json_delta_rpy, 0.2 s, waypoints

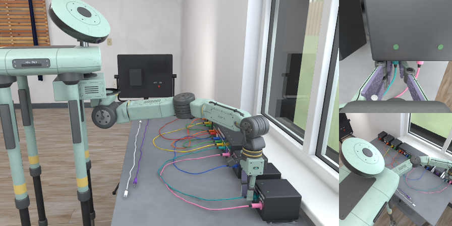R 676 -496 53, 1 0 -100, -18 -98 0, 13. Base. Camera 202 -1256 597, 23 93 -29, 97 -24 0

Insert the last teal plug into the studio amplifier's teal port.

{"arm": {"position": {"x": -1.4, "y": 0.3, "z": 1.0}, "rotation": {"roll": 0.0, "pitch": 0.0, "yaw": 0.1}, "grip": 0.23}, "base": {"forward": -0.3, "left": 0.2, "turn_left": 0.0}}
